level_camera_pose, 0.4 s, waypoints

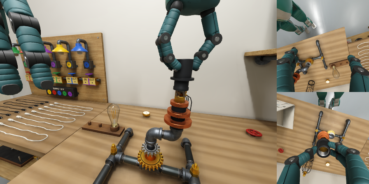R 93 1 215, 0 100 -1, -100 0 -4, 25, tips 0 -21 145, 12 20 146, -12 22 146. L -163 12 139, 0 100 0, -81 0 59, 126, tips 0 76 145, 12 -74 147, -12 -74 147. Base. Head -4 16. Camera 312, 0 28 96, 100 0 0
R523500304500600499400500496025t500500500i500500500m500500500 L459503285500600500419500559126t500500500i500500500m500500500 B500500500 E500500

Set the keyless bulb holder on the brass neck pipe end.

R523500304500600499401500485027t500498500i500502500m500502500 Lt500499500 B500501500
